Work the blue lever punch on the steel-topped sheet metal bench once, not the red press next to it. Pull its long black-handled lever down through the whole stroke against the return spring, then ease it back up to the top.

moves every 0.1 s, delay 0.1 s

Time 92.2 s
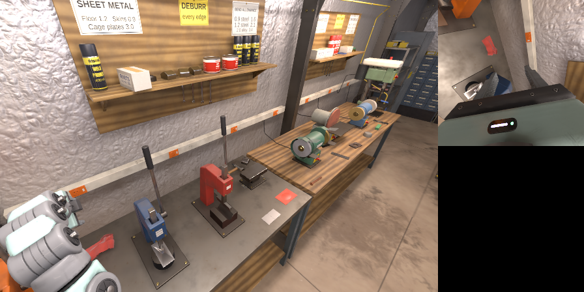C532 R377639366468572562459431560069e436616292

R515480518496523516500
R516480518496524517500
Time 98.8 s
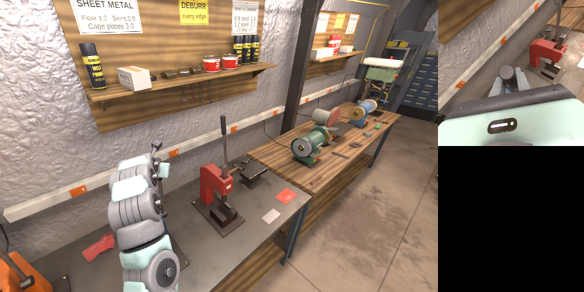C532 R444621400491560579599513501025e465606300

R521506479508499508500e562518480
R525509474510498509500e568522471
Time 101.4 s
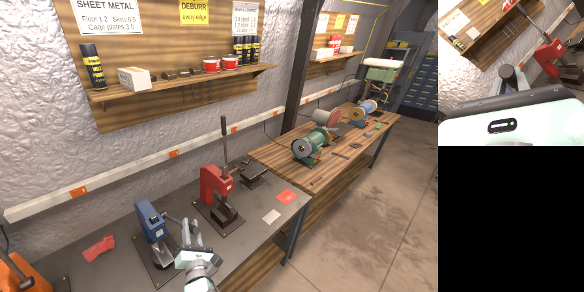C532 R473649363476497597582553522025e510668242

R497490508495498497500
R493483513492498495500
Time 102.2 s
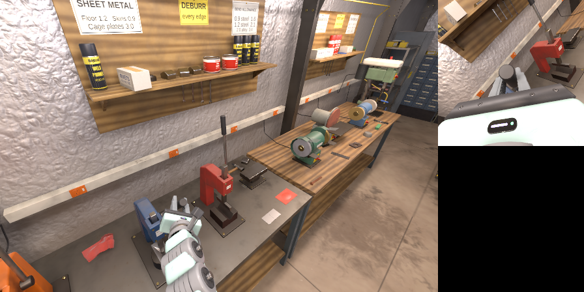C532 R463634376479528594591540509025e510640270

R479481531490498490500
R478483532490499490500
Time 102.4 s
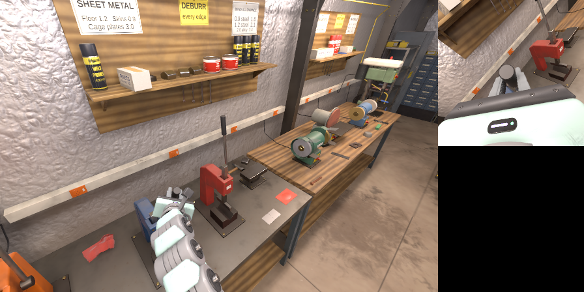C532 R458629382481538590594533506025e505630281

R477486533490499490500
R477488533490499490500e437474535
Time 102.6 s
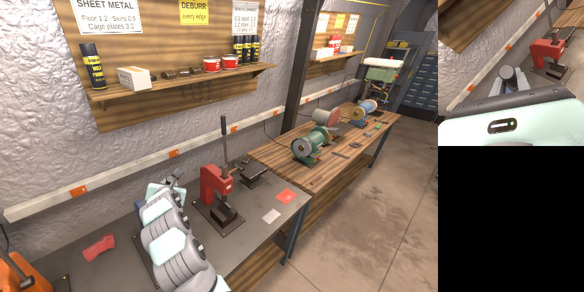C532 R453625388484549586597526503025e495621291

R479491531491499491500
R480493530492499491500
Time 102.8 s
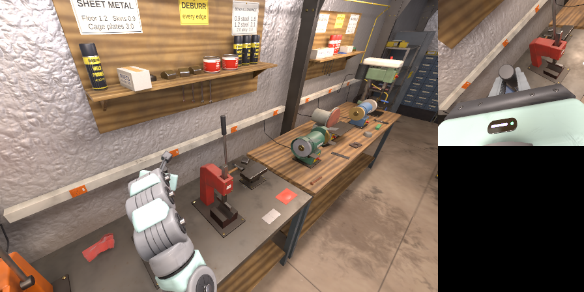C532 R447623395488558581598518501025e480614299

R482496528493499492500
R483498526492500493500e441467519
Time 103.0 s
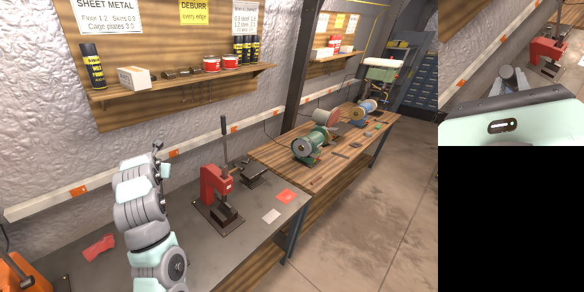C532 R441621403493566575600510500025e456603307

R485500524493500494500
R486502522493500494500
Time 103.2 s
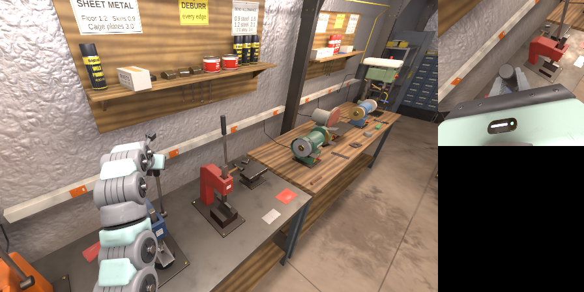C532 R436621408497571570600504500025e444595311

R488502518494500495500
R491503514494499497500
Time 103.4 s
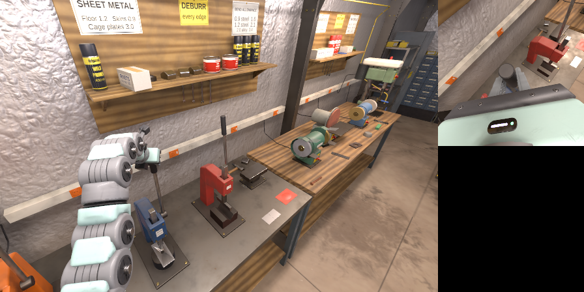C532 R434621411500574567600500500025e439590312

R493503511495500498500
R495503509495500498500
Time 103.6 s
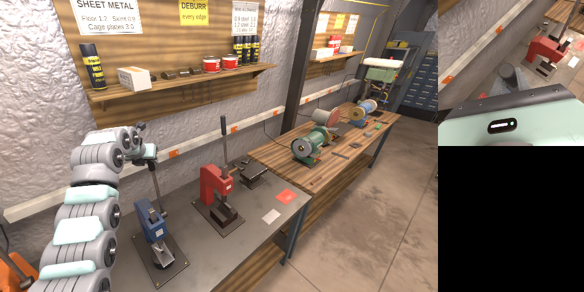C532 R430621415503577564600495500025e434577316

R497502506496500499500e506478511
R499502503497500500500
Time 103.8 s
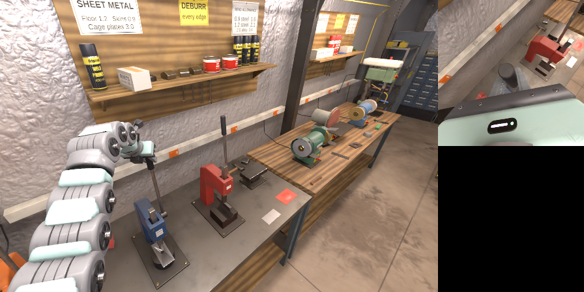C532 R429622417505578562600493500025e434574317

R500501502498499500500
hold
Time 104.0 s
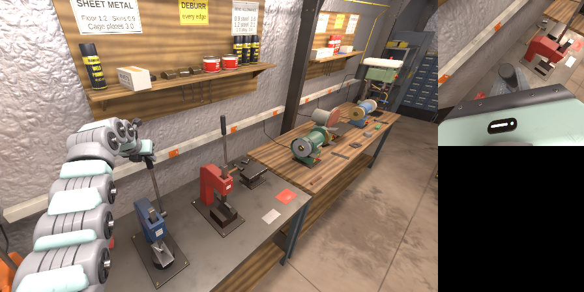C532 R428622417506579561600492500025e435571319

hold
R501501501499499500540
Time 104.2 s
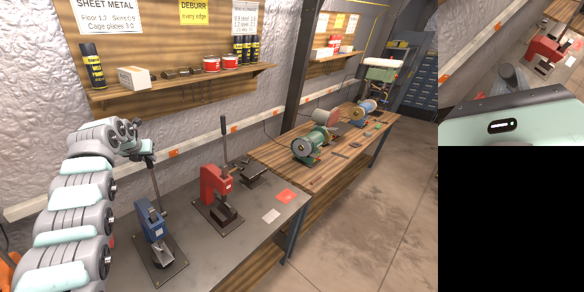C532 R428622418506579561600492500025e435570319

R501501501499499500540
R501501501499499500540
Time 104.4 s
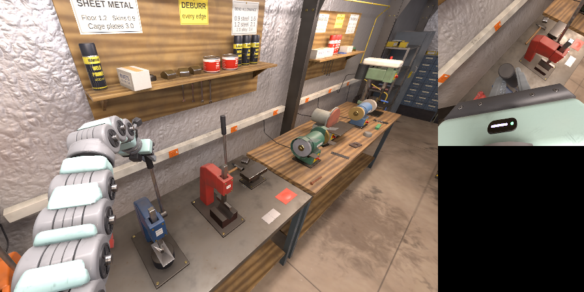C532 R428622417506579561600492500025e435570319

R501501501499499500540
R501501501499499500540
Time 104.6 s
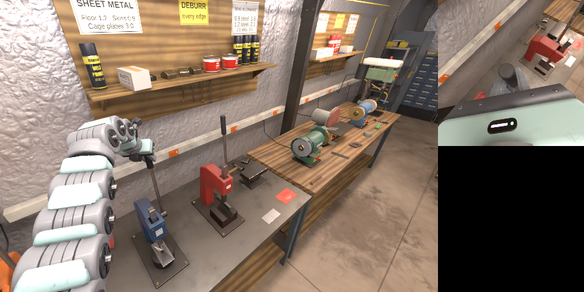C532 R428622418506579561600492500026e435570319

R501501500499500501534
R500499500500500501500
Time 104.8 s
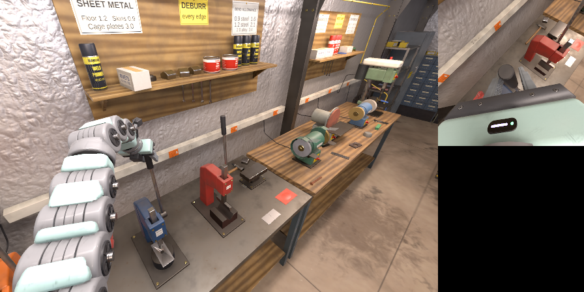C532 R429622418506580560600492501045e436569319

hold
hold
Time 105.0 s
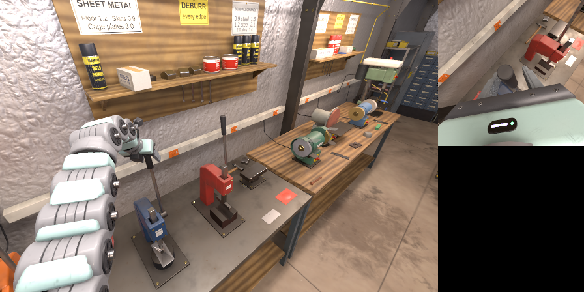C532 R429622418505580560600493501063e436569319

hold
hold
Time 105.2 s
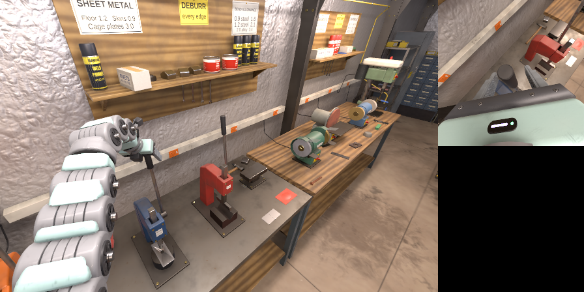C532 R429622418505580560600493501070e436569319

R499499496501500500500
R499497489502500500500
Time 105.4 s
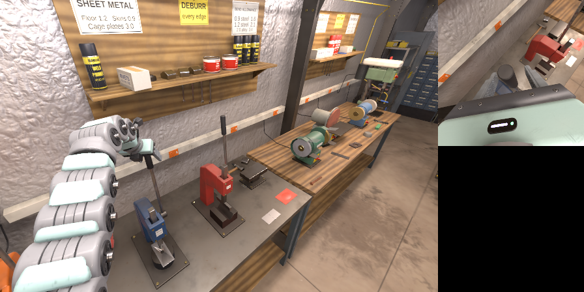C532 R429622418505580560600493501070e436569319

R499496483503500499500
R501494480504500499500
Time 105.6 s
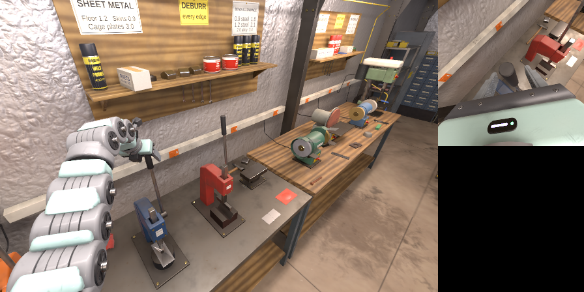C532 R428621416504579561600494501070e434573317

R500493475505500500500e488522471
R501492470506500500500e493519465
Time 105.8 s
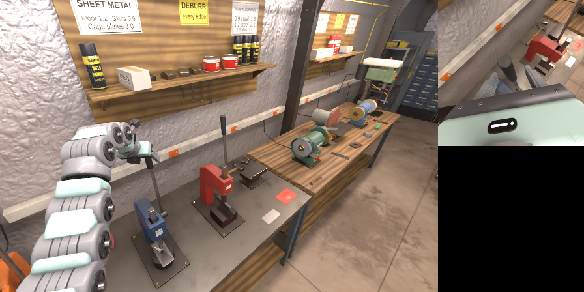C532 R428619412504577563600494501070e433582314

R500487466507500500500e504526467
R502486468508500498500e515532477
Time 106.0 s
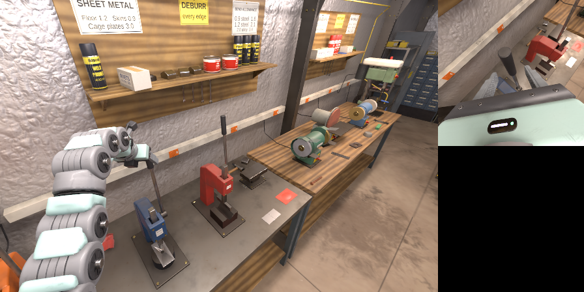C532 R428618406503575566600495501070e431585307

R499489470507500499500e523528484
R498489470506500500500e528521487
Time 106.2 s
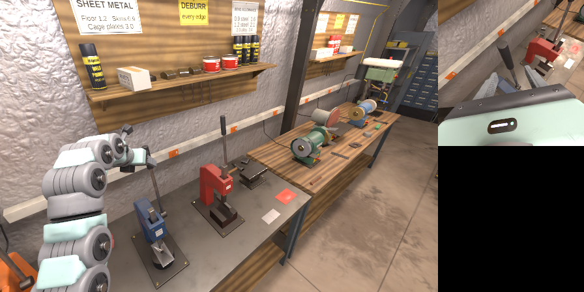C532 R429614399504570571600494501070e435592301

R499489470505500500500e531516493
R498491471505499499500e529515498
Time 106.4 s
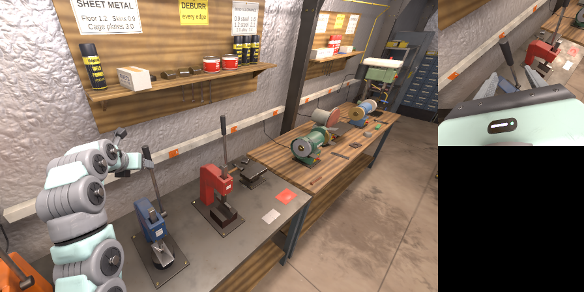C532 R428612392504567575600493501070e441597298

R500495480e519511501
R500499491
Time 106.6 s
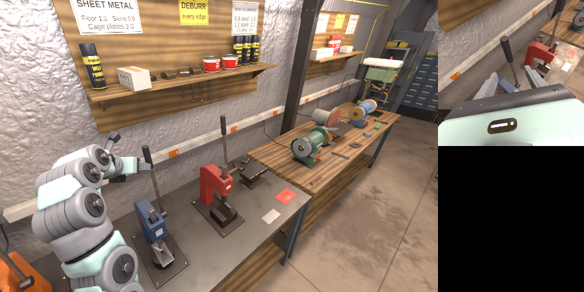C532 R428609386504563577600493501070e448601297

R500501498499500501500
R500502500
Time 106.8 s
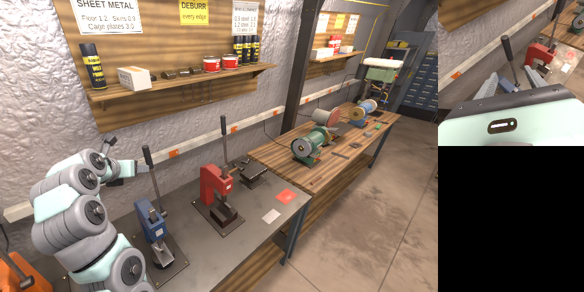C532 R428609384504562578600492501070e449602298

R500501500
hold
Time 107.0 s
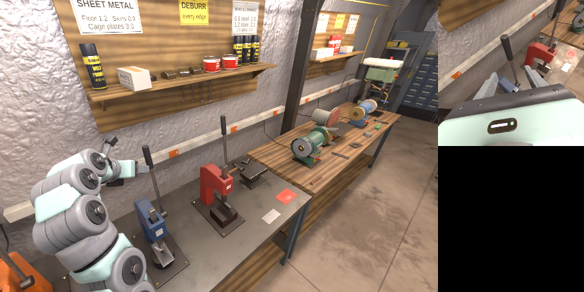C532 R428609384504563578600493501070e450602298

hold
hold
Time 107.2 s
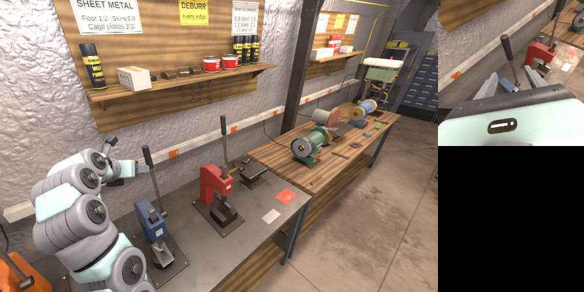C532 R428609384504563578600493501070e450602298

hold
hold
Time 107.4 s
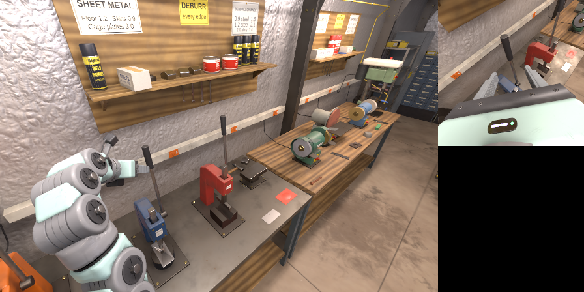C532 R428609384504563578600493501070e450602298

hold
hold
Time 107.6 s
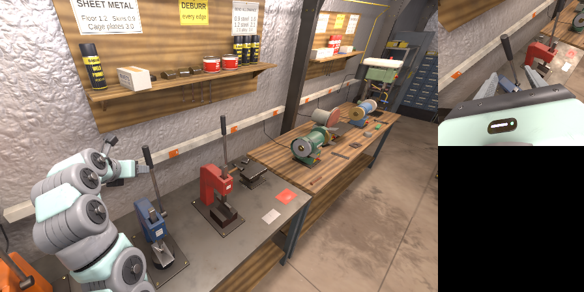C532 R428609384504563578600493501070e450602298

hold
hold
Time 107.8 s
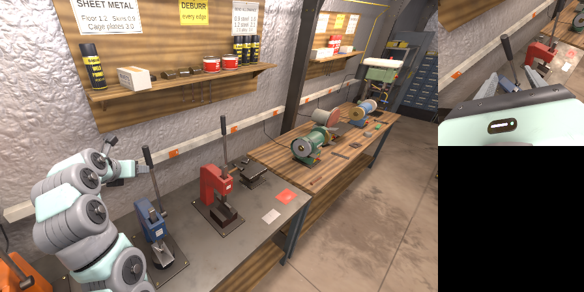C532 R428609384504563578600493501070e450602298

done
